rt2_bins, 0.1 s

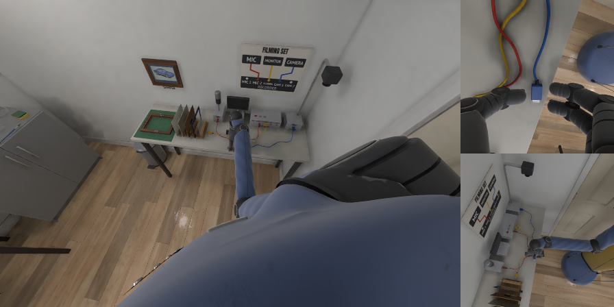R 685 -364 31, -2 11 -99, -90 44 7, 34, tips 0 -29 159, 15 28 161, -15 28 160. Base. Camera 116 -39 931, 48 -26 -84, -48 -87 0

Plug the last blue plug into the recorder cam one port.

0 128 128 123 134 130 137 199 128 128 128 128 128 128 128 128 128 128 128 128
